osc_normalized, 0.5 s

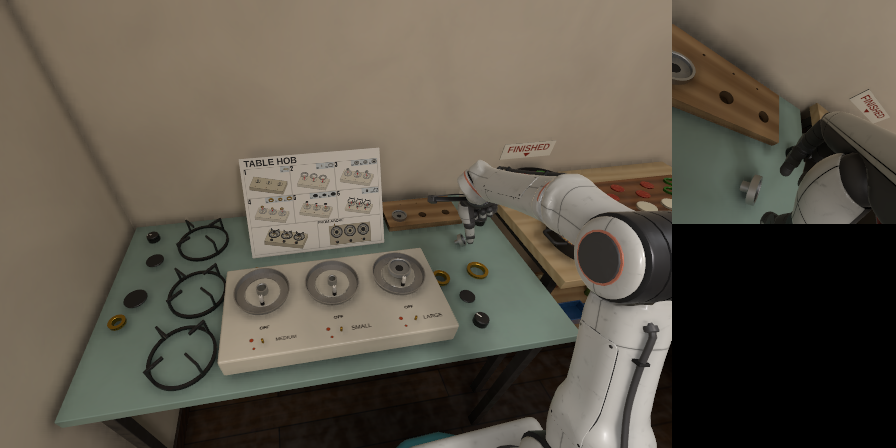R 669 -192 69, -13 -22 -97, 88 -47 -1, 33, tips 21 28 176, 22 104 178, 9 62 105, -14 57 94, -30 56 85. Base. Camera 24 366 762, 73 -15 -67, -20 -98 0

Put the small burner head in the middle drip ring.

[-0.010, -0.032, -0.019, 0.434, -0.232, 0.052, 0.51, 0.000, 0.000, 0.000, 0.000, 0.000, 0.000, 0.000, 0.000, 0.000, 0.000, 0.000, 0.000, 0.000, 0.000, 0.000, 0.000, 0.000, 0.000]
